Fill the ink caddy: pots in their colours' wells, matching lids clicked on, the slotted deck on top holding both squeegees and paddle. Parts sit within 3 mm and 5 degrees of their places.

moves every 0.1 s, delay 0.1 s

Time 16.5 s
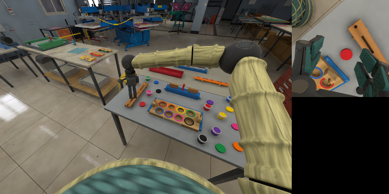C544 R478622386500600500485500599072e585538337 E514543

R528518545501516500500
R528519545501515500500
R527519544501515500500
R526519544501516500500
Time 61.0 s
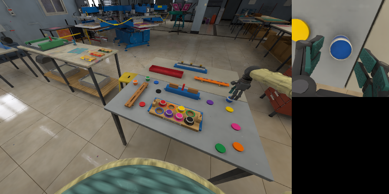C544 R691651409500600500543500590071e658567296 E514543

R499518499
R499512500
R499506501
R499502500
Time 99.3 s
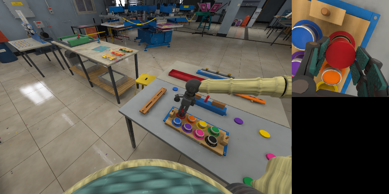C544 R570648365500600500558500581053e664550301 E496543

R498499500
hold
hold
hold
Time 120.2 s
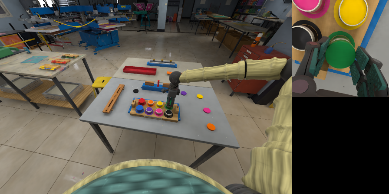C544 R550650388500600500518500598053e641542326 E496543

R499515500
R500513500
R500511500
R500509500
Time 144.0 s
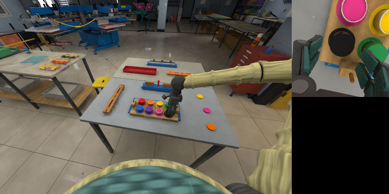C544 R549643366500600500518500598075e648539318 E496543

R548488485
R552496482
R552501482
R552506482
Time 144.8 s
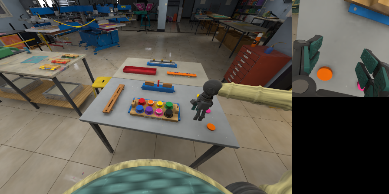C544 R591642352499600500518500598075e677558275 E496543

R550518483
R548521484
R544524485
R533523488
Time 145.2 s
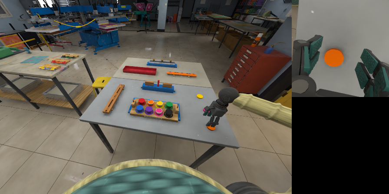C544 R612650345499600500518500598075e684579251 E496543

R520519493
R509512497
hold
hold
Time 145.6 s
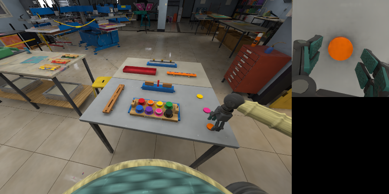C544 R620657342499600500518500598076e684589241 E496543

hold
hold
hold
R501506501
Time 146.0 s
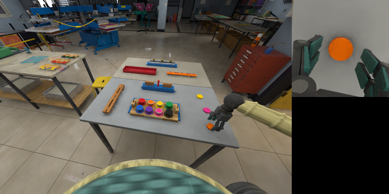C544 R620657342500600500518500598075e684588241 E496543

R501511501
R500514500
R500514500
R500512500
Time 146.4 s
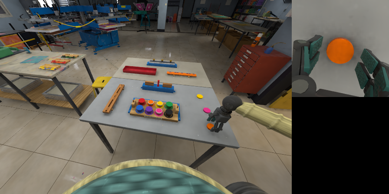C544 R621662343500600500518500598075e684588242 E496543

R500509500
R499505499
hold
hold
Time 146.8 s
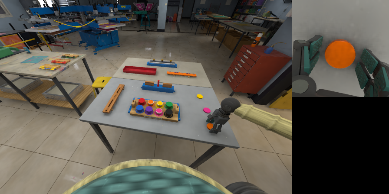C544 R621665342500600500518500598076e684587242 E496543

R500500500500500500469
hold
hold
R499499500
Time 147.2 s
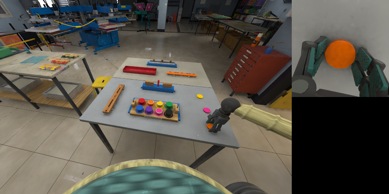C544 R621665343500600500518500598054e684587242 E496543

hold
hold
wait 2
R498487501
R494473502
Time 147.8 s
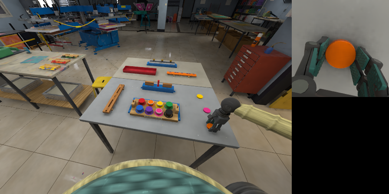C544 R621665342500600500518500598054e684587242 E496543

R484465507
R473463512
R464467517
R459473519
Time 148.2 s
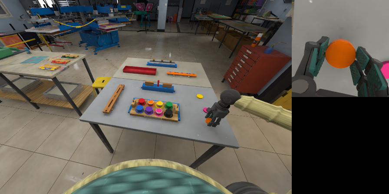C544 R612650346500600500518500598054e684582248 E496543

R455478521e488454552
R454481521
R453486521
R453487522
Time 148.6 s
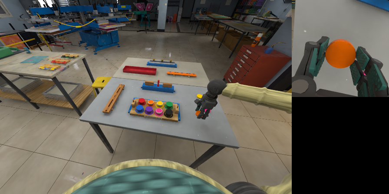C544 R594641355501600499518500598054e679562270 E496543

R452488523
R452490523
R452492522
R452493523e466479546
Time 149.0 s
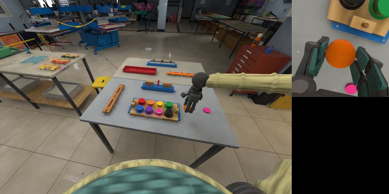C544 R574637365501600499518501598054e667545293 E496543

R452495523
R452496523
R451497523
R452498523
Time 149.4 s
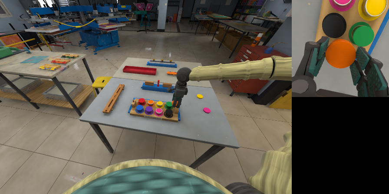C544 R553635375500600499518501598054e651536313 E496543

R452499523
R452501523
R452503524e458500534
R453505523
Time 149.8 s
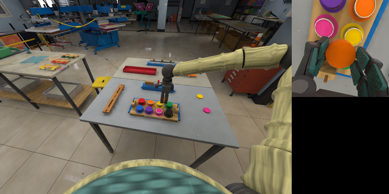C544 R533635384500600499518501598054e632531329 E496543

R454509522
R458513520
R470515515
R482515510
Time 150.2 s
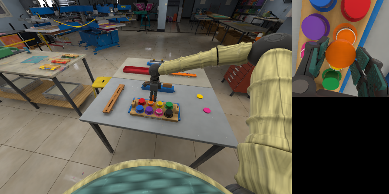C544 R514639393500600499518501598054e614533342 E496543

R493510505
hold
hold
hold
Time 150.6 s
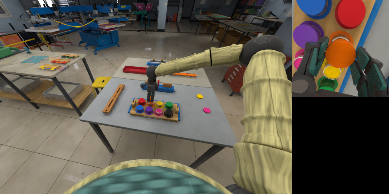C544 R511643395500600500518500598054e609535345 E496543

R500506500
R501513500
R501517500
R500517500
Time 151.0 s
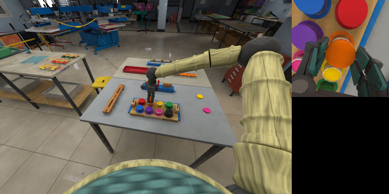C544 R511647395500600500518500598054e609536346 E496543

R500516500
R500516500
R500515500
R500513500
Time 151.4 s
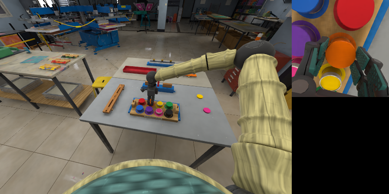C544 R511654395500600500518500598054e608540348 E496543

R500511500
R500509500
R500500499
R500490499
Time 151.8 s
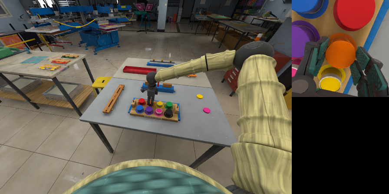C544 R511654395499600500518500598054e608541348 E496543

R500484499
R499484499
R500492500
R500497501
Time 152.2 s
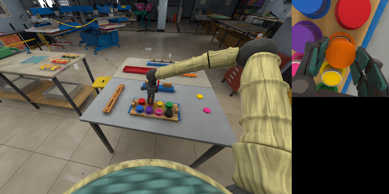C544 R511649395500600500518500598054e609538347 E496543

hold
hold
hold
hold
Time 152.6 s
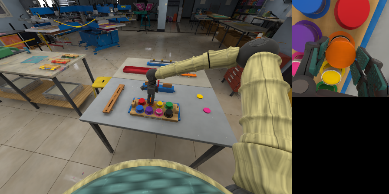C544 R511648395500600500518500598054e609538347 E496543

hold
R500504500
R500509499
R500512499
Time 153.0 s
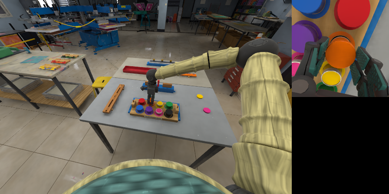C544 R511650395500600500518500598054e608538347 E496543

R500511500
R499508500
R499504500500500500512
hold
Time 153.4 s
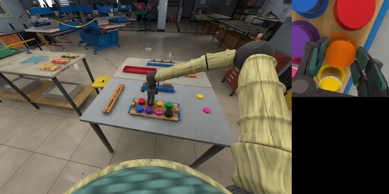C544 R511654395500600500518500598054e608540348 E496543

hold
hold
hold
hold
R500486500
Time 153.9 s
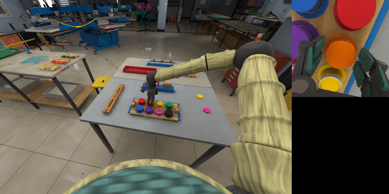C544 R511654395500600500518500598066e607540348 E496543

R504473499500500500510
R518469497
R534475495
R546481495
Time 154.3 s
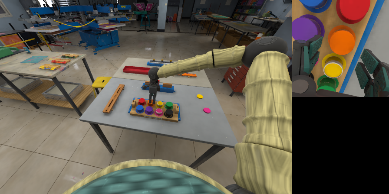C544 R517644394500600500518500598076e612536345 E496543

R553488494
R555492494e545504470
R555494494e544507469
R556497494
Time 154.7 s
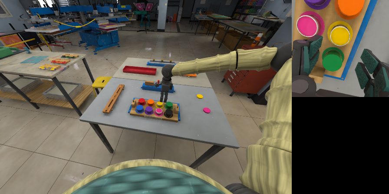C544 R542639392499600500518500598076e635536329 E496543

R556499493500500499500
R555500493
R555502493
R555503494
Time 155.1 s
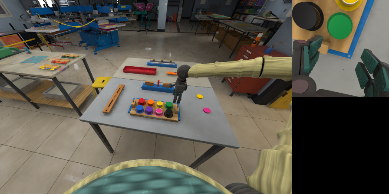C544 R563639389499600500518500598076e648538317 E496543

R555504494
R556505494
R555507493e528519464
R554508494e526523465
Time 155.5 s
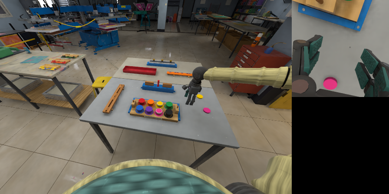C544 R588641386499600500518500598076e662545302 E496543

R554510494e523521466
R554512494
R553515494
R551519494
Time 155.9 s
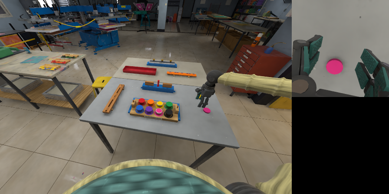C544 R611645383499600500518500598076e672554287 E496543

R545523495
R532524497
R517521498
R506512499
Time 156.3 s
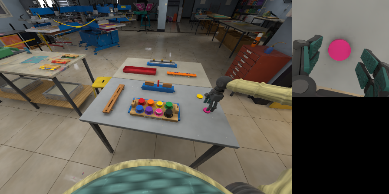C544 R628655382499600500518500598076e676561277 E496543

hold
hold
hold
hold
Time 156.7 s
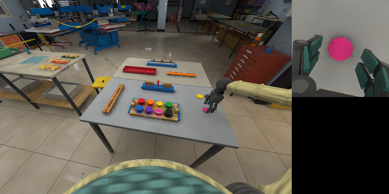C544 R629657381500600500518500598076e676562277 E496543

hold
R500500500
hold
R498499500
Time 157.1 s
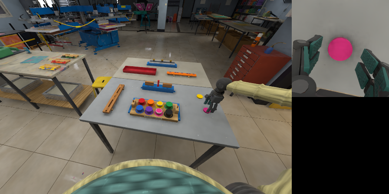C544 R629657382500600500518500598076e677562277 E496543

hold
hold
R500505499
R502511499
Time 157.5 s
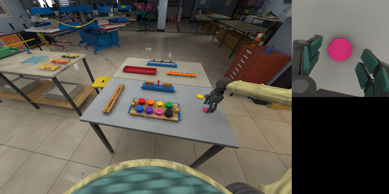C544 R629657382500600500518500598076e677562278 E496543

R502514500
R500514500
R499512499
R499509500
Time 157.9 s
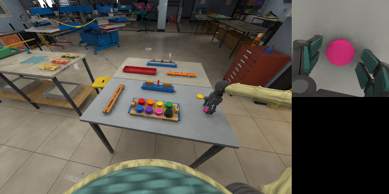C544 R629663381500600500518501598076e676562279 E496543

R499504500
hold
R499500499500500500469
hold
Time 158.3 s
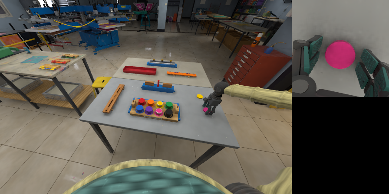C544 R629665381500600500518500598076e676562280 E496543

hold
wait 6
R500499500
hold
hold
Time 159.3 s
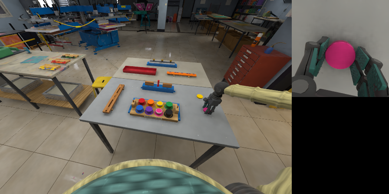C544 R630665381500600500518500598054e676562280 E496543

hold
R498486499
R493471499
R481462498
R468462496
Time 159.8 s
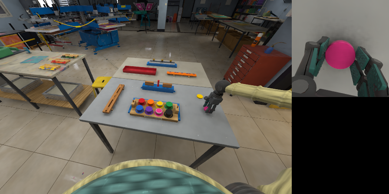C544 R628659381500600500518500598054e676562278 E496543

R458467496
R452473496e493487514
R448479495
R447483495
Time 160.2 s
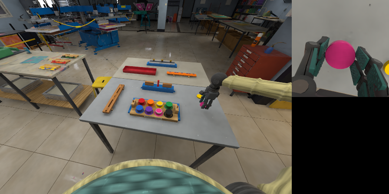C544 R612645380500600500518500598054e674556281 E496543

R447487495
R446489495
R446491495
R445492494
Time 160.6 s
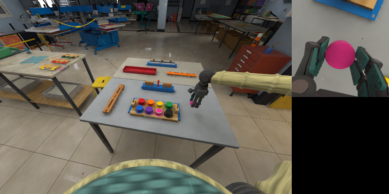C544 R590640378501600500518500598054e668548292 E496543

R444494494
R446496495e474486532
R446498495e472488533
R445500494e469488534
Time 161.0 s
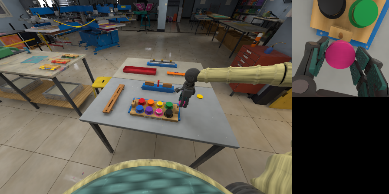C544 R567637375501600500518500598054e657540307 E496543

R446501495
R445503495
R447505495
R451508495
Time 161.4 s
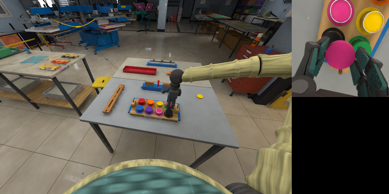C544 R543638373501600500518500598054e642534322 E496543

R463511496
R476512498
R489509499
hold
